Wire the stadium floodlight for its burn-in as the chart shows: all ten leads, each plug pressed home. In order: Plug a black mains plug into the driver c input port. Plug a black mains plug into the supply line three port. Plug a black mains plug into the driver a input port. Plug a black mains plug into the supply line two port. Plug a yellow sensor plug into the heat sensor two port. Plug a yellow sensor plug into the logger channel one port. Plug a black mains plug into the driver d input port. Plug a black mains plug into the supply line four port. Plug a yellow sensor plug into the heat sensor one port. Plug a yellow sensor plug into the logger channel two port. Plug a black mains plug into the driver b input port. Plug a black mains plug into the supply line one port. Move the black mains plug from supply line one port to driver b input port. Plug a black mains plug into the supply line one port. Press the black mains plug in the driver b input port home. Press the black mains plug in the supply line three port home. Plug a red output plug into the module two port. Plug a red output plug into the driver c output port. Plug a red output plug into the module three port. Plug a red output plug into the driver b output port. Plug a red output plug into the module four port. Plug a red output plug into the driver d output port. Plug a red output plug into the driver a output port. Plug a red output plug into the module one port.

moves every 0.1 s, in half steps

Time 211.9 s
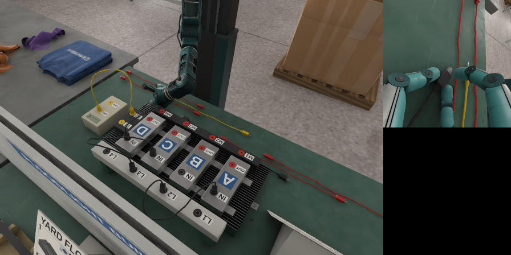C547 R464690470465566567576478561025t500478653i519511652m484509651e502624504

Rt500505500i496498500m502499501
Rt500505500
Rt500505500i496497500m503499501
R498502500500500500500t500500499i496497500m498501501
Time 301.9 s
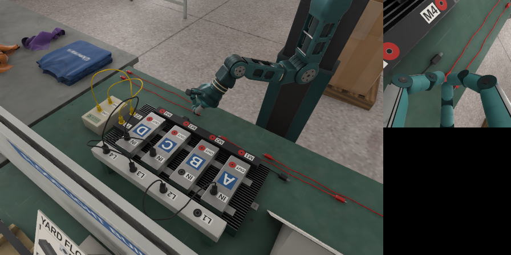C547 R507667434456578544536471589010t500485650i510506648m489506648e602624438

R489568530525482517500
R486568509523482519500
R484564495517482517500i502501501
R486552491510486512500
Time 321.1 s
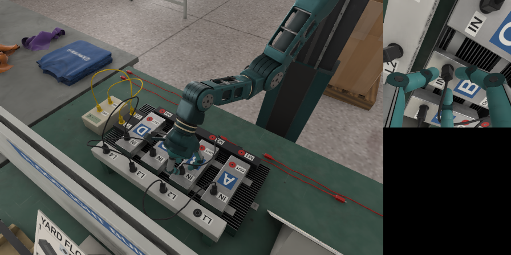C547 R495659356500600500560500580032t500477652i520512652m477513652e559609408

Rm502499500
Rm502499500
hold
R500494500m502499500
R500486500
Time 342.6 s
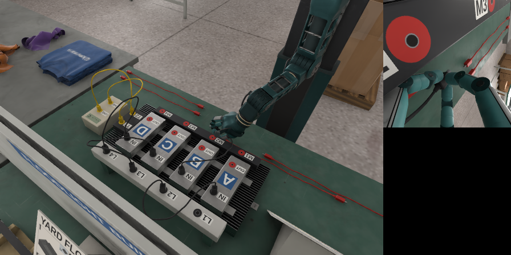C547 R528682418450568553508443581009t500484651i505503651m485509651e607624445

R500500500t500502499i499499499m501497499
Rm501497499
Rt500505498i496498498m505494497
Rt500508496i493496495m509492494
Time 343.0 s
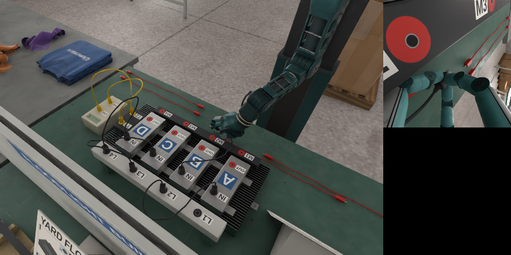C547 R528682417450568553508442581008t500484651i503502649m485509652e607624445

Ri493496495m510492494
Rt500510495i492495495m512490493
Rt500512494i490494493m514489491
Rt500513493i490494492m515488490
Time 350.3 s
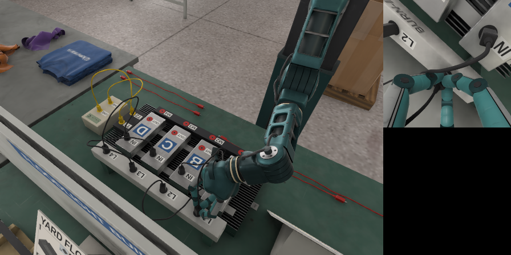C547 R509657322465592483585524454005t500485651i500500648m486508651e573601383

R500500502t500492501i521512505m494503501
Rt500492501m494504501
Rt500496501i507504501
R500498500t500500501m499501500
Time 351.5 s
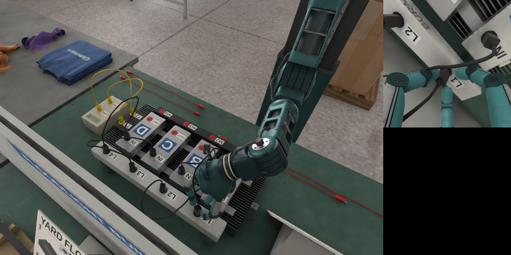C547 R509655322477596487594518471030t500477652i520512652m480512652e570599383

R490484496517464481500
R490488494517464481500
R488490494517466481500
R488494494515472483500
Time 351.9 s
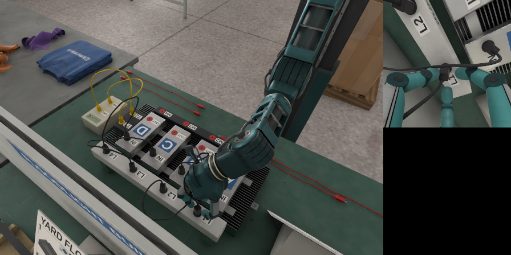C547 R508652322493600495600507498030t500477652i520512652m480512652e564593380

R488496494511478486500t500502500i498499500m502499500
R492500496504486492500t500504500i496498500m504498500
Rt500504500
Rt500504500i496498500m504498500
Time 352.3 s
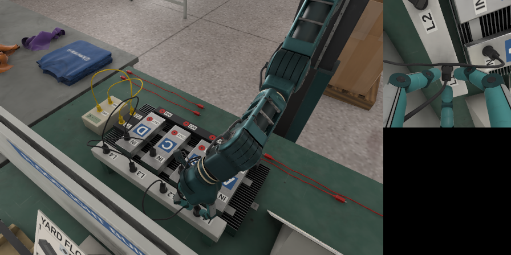C547 R506652321500600500600500509023t500480652i517510652m483510652e560587377

R502498500500500500500t500504500i496498500m504498500
Rt500504500i496498500m504498500
Rt500504500i496498500m504498500
Rt500504500i496498500m504498500
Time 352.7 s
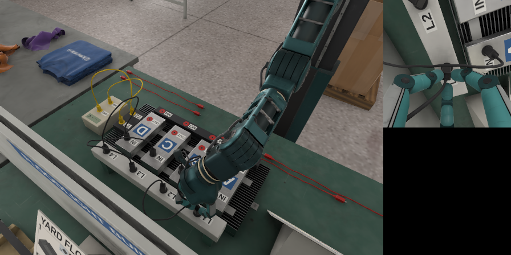C547 R506652321500600500600500509014t500485652i513508652m487508652e560587377

Rt500504500i496497500m504498500
Rt500504500i496497500m504497500
Rt500505500i495497500m504497500
Rt500499500i499500500m505497500
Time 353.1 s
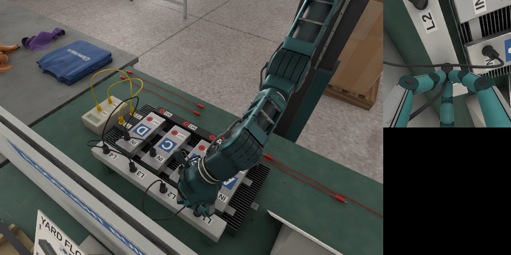C547 R506652321500600500600500509006t500489653i510506653m491505653e560587377

Rt500503499i495497498m504498498
R500502500t500509496i488493494m511494494
Rt500512495i485492492m513493492
Ri486492491
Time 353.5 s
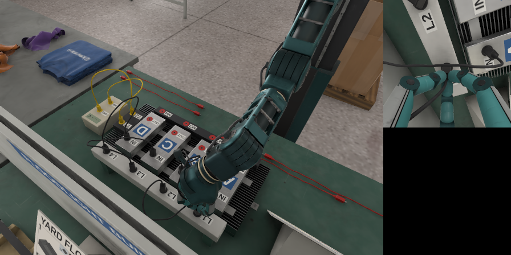C547 R506651321500600500600500509004t500489653i509505654m492505653e560587377

Rt500512494i484491490m514492491
Rt500511495i486492491m513493492
Rt500512494i484491490m514492491
Rt500514493i482490489m516491490
Rt500515492i481489487m518490488
Rt500517490i478487484m521488485
R500504498t500524485i470483476m528484477
R502506496i469482475m529483476
R502510496t500525485
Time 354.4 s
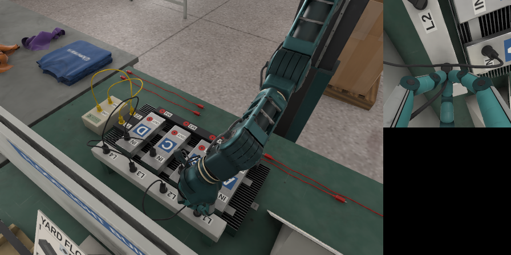C547 R506652321500600500600500509004t500489653i509505654m492505653e560586377

R502514496
R502516496
hold
hold
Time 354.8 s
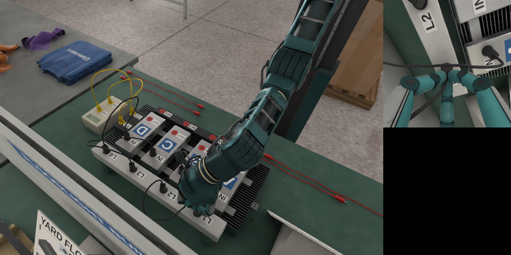C547 R507652321499600500600501509004t500490653i509505654m492505653e560586377

R500524498t500528481i466480469m532481471
R502532500t500530479i463479466m535480467
R502536500i463479465
R500534500
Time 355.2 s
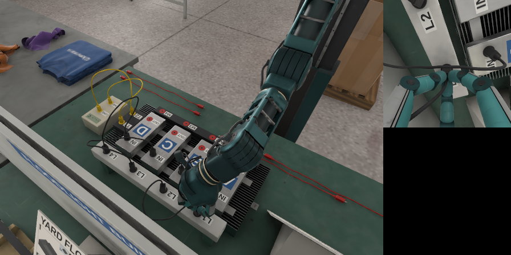C547 R507653321499600500600501509004t500490653i510506654m492505653e559585376

R500534502
hold
hold
R500516500
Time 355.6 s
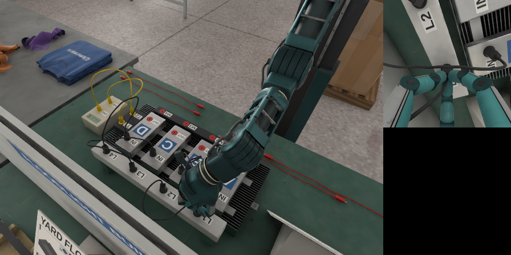C547 R507653321499600499600501509004t500490653i510506654m492505653e559585376

R500502500
R500496500
hold
hold
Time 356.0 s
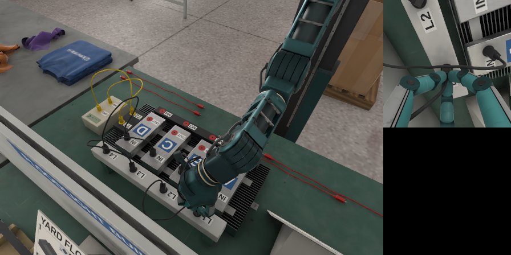C547 R507653321500600500600500509004t500490653i509505654m492505653e560587377

Rt500528481i465480468m533481470
R500496500t500523486i471483477m527484478
R500498500i470483476m528484477
R500506500i471483477m527484478
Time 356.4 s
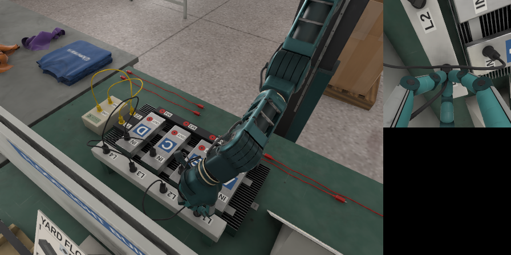C547 R507653321500600500600500509004t500490653i509505654m492505653e560587377

R500510500t500522487i472484478m526485480
R500508500t500512492i483490487m516491488
R500506500t500497497i500500495m499501496
Rt500488500i510506499m489506500
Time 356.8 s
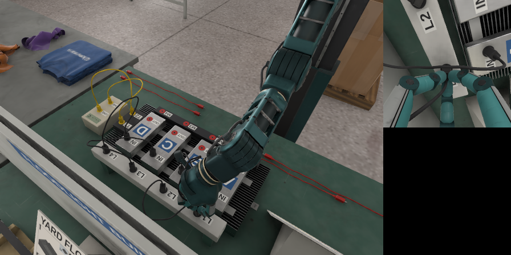C547 R507653321500600500600500509005t500489652i510506653m492505652e560587377

Rt500487501i511506500m488507501
Rt500488502i511506501m488507502
R502498502t500496500i504503500m495503500
Rt500500499m499501500
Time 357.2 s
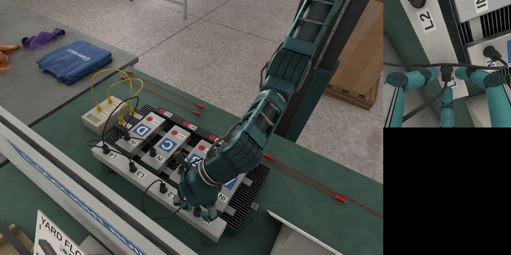C547 R507654321500600500600500509031t500476653i520512652m480512652e560587377

Rt500502500
R500496498
R500490500
R500480500
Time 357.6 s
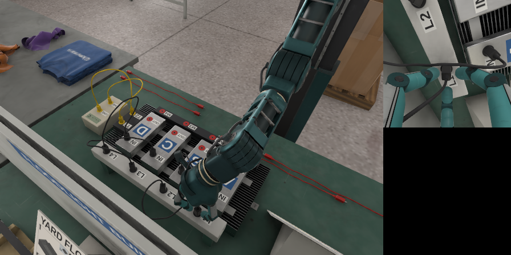C547 R507653321500600500600500509029t500478652i520512652m480512653e560587377

R500474502
R500468500
R500464500t500497500i501501501m499501500
R498458498t500491500i506503501m494504500
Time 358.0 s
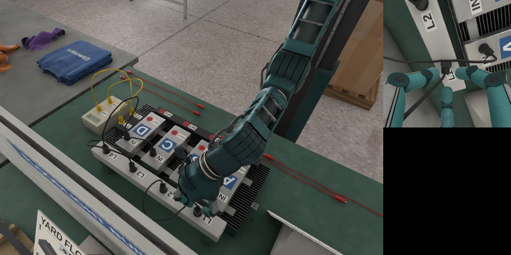C547 R507647321500600500600500509030t500477653i520512652m480512653e560588378

R498452498t500483499i511506500m489506500
R496440498t500478499i514508500m485508500
R494428496t500474498i516509500m484509500
R492414494t500473497i516509500m484509500
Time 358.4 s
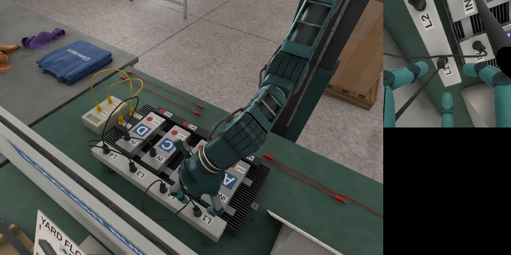C547 R507641321503600499600497509066t500454652i534520653m466520653e560589379

R498410496t500482498
R506440502t500499501
R500444498t500508503
R496446498t500509502
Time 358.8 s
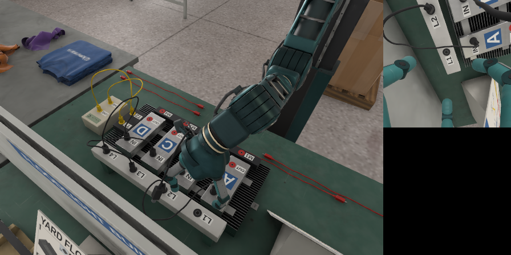C547 R507624321500600499600500509090t500442651i545526653m456526653e559584376

R498444500t500505501
R500442502502500500500
R502442502
R502448500
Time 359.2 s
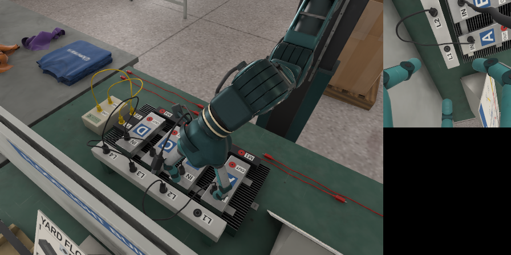C547 R507613321500600500600500509087t500447652i545526653m455526653e558580374

R500454498
R500462498
R498468500
R500480502
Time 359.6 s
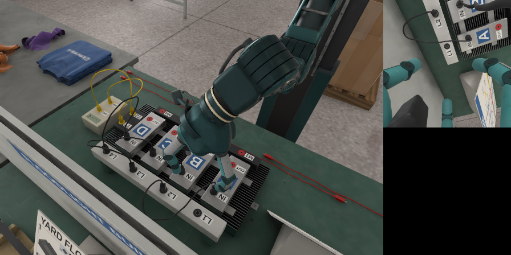C547 R507605320500600500600500509087t500447652i545526653m455526653e557576372

hold
hold
hold
hold
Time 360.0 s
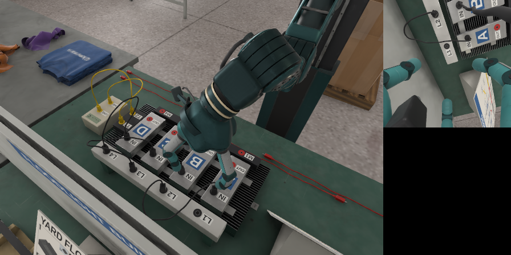C547 R507604321500600500600500509087t500447652i545526653m455526653e556575372

R506502506500498502500
R512506512498496504500
R519508521496494504500
R523510525496492504500
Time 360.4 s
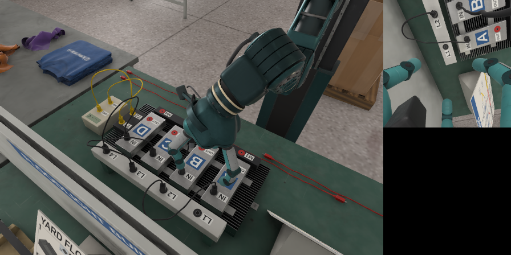C547 R509605324498600498599503512087t500447652i545526653m455526653e558581374

R525512527496490506500
R525512529496490506500
R527512531496490506500
R529514531496490506500
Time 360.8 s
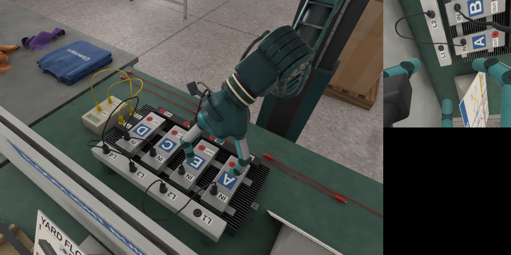C547 R514607330493600494598508519087t500447652i545526653m455526653e562591379

R531514533496490506500
R533514537496488506500
R534518543496488504500
R538520548498488502500
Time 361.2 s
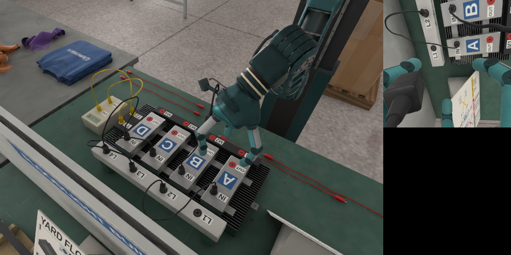C547 R521611338490599489595512527087t500447652i545526653m455526653e568601387

R540520554500488502500
R542522556500486500500
R544524556500488498500
R544524558502488498500
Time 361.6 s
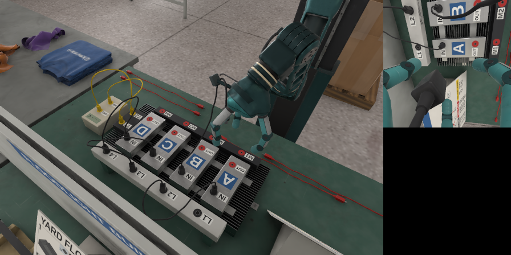C547 R530615349491599488593513535087t500447652i545526653m455526653e574610397

R544524558502488498500
R542528556504490498500
R540534556504494496500
R538538554506496494500
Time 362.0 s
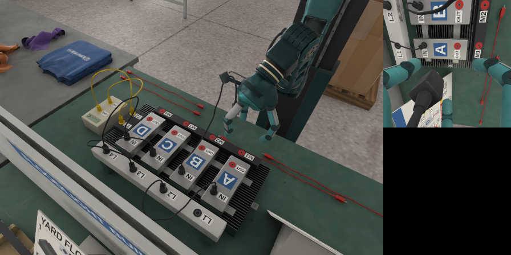C547 R539622361493599489590511541087t500447652i545526653m455526653e580617408

R536540553508498494500
R534542551510500494500
R534544551510500494500
R534544551510500492500
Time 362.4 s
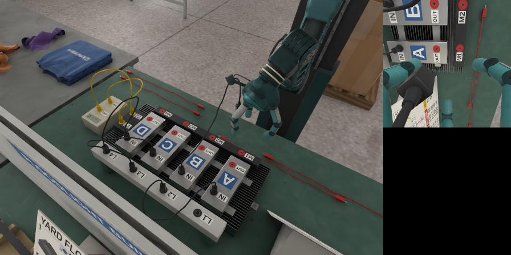C547 R546631372497600496590505543087t500447652i545526653m455526653e587622419

R534542551510500490500
R534542549510500490500
R534546549510500488500
R534546547513500484500
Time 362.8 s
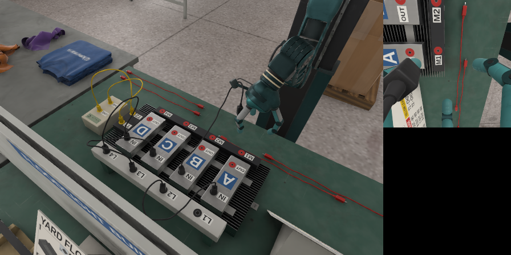C547 R553640383505600503590494543087t500447652i545526653m455526653e594624429

R534546545513498482500
R536546545513498482500
R536548545513500482500
R536546543513500480500
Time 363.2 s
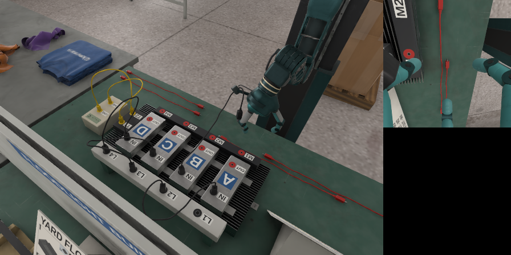C547 R561650393517598513588479542087t500447652i545526653m455526653e599624437

R537544537509500478500
R535542529505502474500
R533538519497506470500
R534534511491510468500
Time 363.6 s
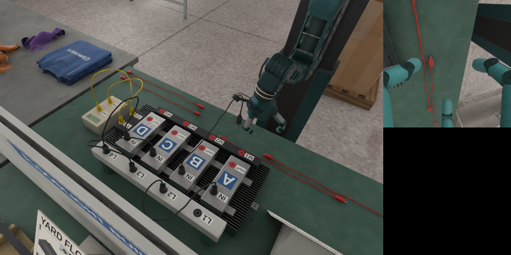C547 R569658398537592514583461540087t500447652i545526653m455526653e603624442

R532530503487512465500
R532526501487512463500
R528522499487510467500
R522516499491508476500
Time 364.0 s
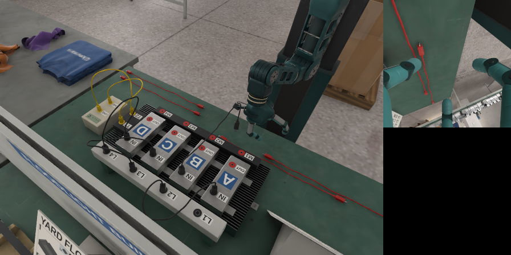C547 R576663398559581503574445538087t500447652i545526653m455526653e605624442

R510508500494506488500
R504502500
hold
R500500500
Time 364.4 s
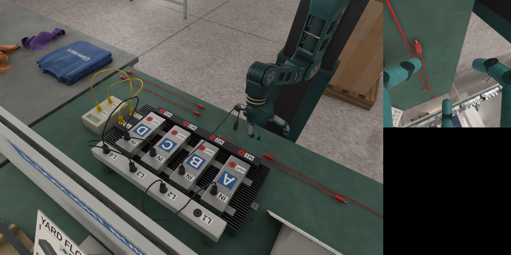C547 R577663398561579501573443537087t500447652i545526653m455526653e606624442

hold
hold
hold
hold
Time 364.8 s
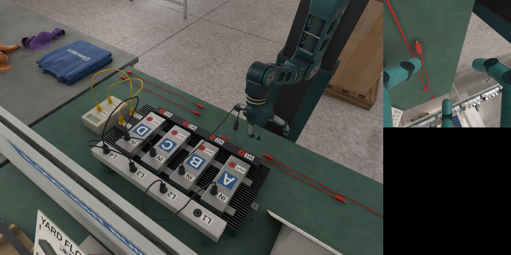C547 R576663398561579501573443537087t500447652i545526653m455526653e606624442

hold
R500502496492504494500
R498502492485508485500
R496502488479512481500
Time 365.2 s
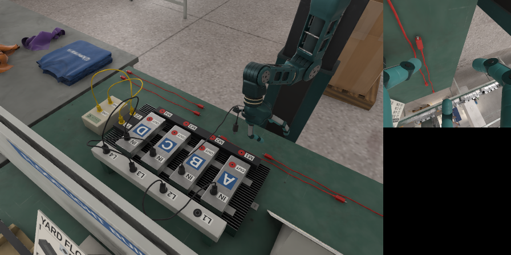C547 R577664397566574493571441539087t500447652i545526653m455526653e606624442

R497502486475514481500
R497502484475516481500
R497502486475516481500
R495500486475516481500
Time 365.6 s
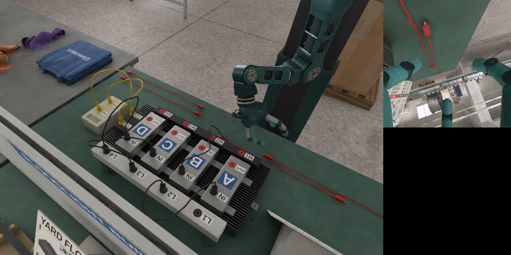C547 R576664393574561473566438542087t500447652i545526653m455526653e606624440

R491498486475518483500
R487496483475520485500
R485494483474522487500
R483492485474522489500
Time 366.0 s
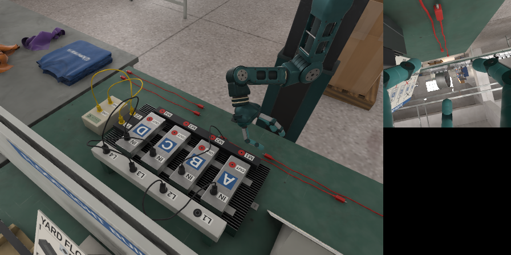C547 R573662389575546452566439544087t500447652i545526653m455526653e606624439

R481492485476524489500
R481492483476524489500
R481492483476524489500
R482492487478520491500
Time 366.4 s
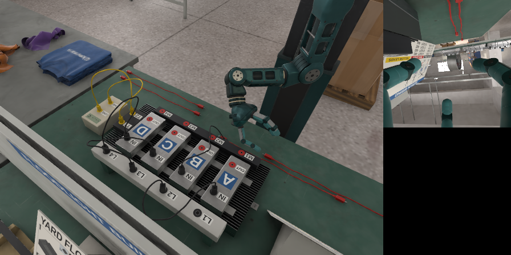C547 R569660385568530433568441543087t500447652i545526653m455526653e607624438

R486494489482516493500
R492498494490510496500
hold
hold
hold
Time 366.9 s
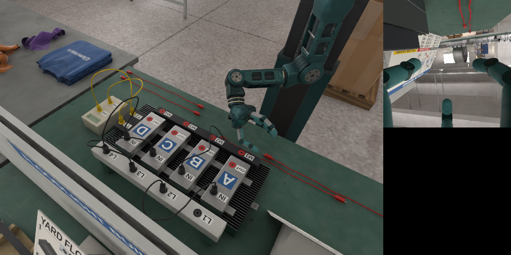C547 R567659384565524428569442542087t500447652i545526653m455526653e607624437

R500464500t500506500i495497500m505497500
R498432500502500500500t500511500i490494500m510494500
R496420502510504500500t500512500i490494500m510494500
R492430504520512499500t500512500i490494500m511494500
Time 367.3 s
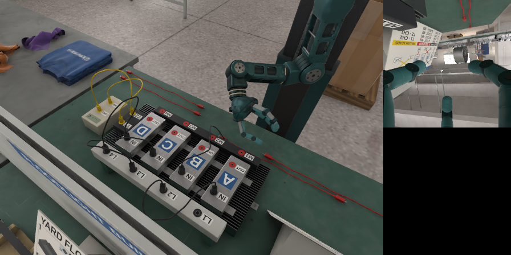C547 R567650384564526428570441541073t500455652i539522653m461522653e608624438

R484468507536526497500t500512500i489494500m511494500
R476510511550536496500t500512500i489494500m511494500
R473534515558542494500t500503499i496498499m504498499
R471540519558546496500t500513496i484491494m516491494
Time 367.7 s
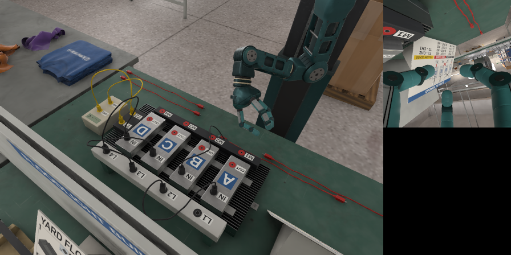C547 R562648386547550427574432501044t500470652i526515653m474515653e611624439

R471542521558548498500t500504500i497498500m503498500
R469542525558550502500t500509498i489494496m511493496
R469540527558550506500t500497502i504502503m496502503
R473538529556550508500
